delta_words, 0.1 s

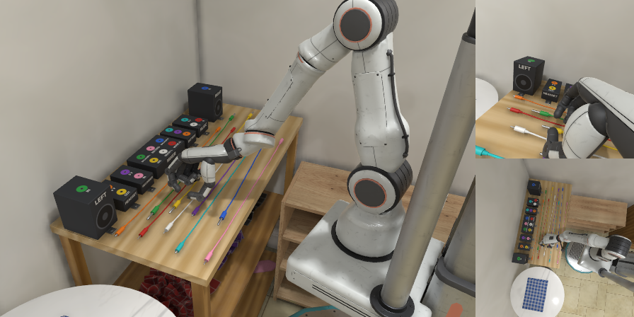R -155 716 893, -37 88 -28, -87 -22 44, 10, tips 24 44 155, 25 89 157, 9 61 105, -14 57 94, -30 55 85. Base. Camera 1620, 0 55 84, 100 -1 0

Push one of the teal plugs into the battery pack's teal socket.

R right 4 down 10 near 47 tipnear 2 ccw 11 tipright 4 open 1t500500500i500499500m500500500r500500500l501500500 B500500500
